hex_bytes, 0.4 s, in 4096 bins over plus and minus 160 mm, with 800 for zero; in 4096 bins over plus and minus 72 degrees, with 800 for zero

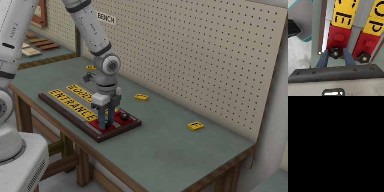R -97 604 1024, 0 100 1, 51 -1 86, 41. Base. Camera 651, 2 43 90, 100 -6 0

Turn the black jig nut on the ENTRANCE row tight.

8078038018058027D7C22800800800
